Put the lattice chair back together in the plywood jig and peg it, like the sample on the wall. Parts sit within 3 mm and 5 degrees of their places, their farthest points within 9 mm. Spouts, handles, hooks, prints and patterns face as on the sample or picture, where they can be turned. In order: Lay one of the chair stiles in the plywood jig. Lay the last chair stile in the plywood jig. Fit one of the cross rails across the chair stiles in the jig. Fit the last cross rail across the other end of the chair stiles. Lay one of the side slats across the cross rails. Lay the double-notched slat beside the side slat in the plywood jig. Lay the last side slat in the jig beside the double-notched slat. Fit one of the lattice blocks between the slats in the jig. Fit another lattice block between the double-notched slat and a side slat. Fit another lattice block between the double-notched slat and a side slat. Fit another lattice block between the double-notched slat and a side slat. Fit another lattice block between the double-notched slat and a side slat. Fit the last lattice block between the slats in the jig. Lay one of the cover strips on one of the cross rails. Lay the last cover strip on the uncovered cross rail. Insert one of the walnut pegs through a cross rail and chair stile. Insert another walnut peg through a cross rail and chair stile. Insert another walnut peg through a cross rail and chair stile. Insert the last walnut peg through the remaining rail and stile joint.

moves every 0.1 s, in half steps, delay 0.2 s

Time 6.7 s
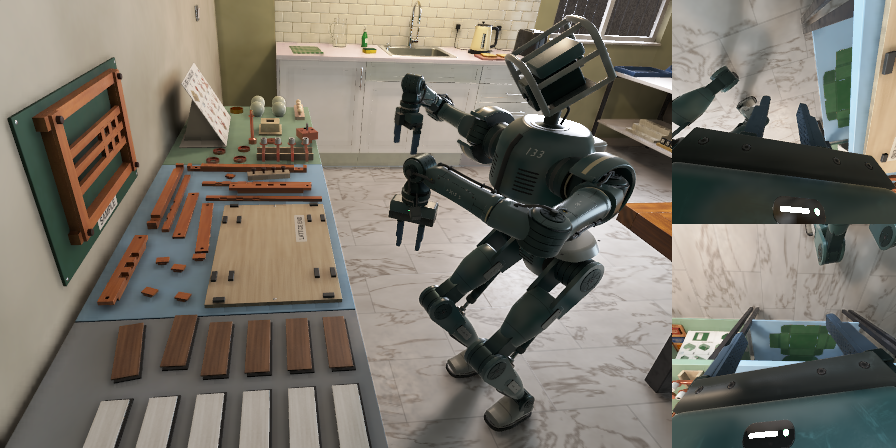C530 R566636615500600500537500407110e604614671 L552656488500600500408500539038e607612438

B501498499
B502495499
B503493498
B503491497
B504489496
L500500500 B506487496
B507484496
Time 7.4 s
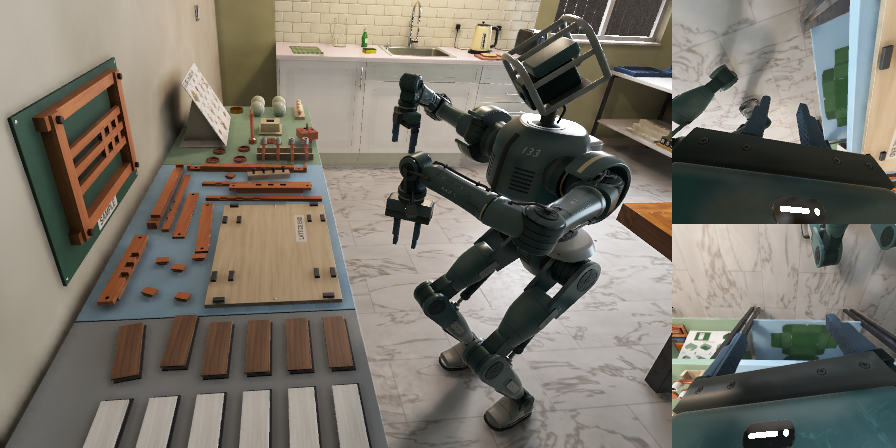C530 R564636619500600500536500407110e602614674 L549656491500600500408500539038e603612441

B507482495
B507480494
B508479493
B510477493
B511475492
